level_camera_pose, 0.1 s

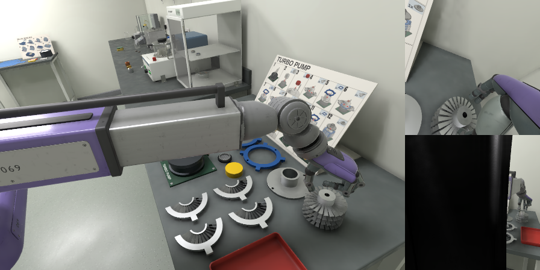R 252 413 366, 0 100 0, 98 0 -21, 56, tips 15 12 122, 24 83 123, 6 83 123, -9 31 78, -18 32 70. Base. Camera 516, -6 54 84, 99 11 0
R563603341500600500598500479056t500500500i500500500m500500500r500500500l500500500 B500500500

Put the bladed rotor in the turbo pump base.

R563605341500600500598500479056l501500500
